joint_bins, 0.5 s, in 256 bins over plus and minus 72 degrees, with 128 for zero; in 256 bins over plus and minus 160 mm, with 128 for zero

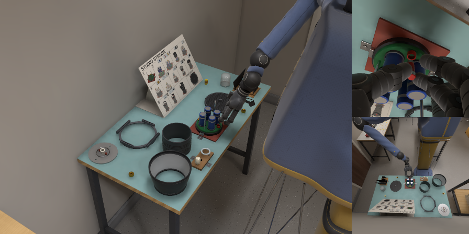R joints 69 71 -122 127 -19 -42 4, 501 -346 858, 38 13 -91, -38 92 -3, 5, tips 0 -9 176, 15 22 177, -15 14 179. Torso joints 916. Base. Camera -36 996 2070, 40 -65 -65, -85 -52 0

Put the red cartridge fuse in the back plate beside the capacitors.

126 126 125 125 139 129 123 0 128 128 128 128 128 128 128 128 128 128 128 128 128
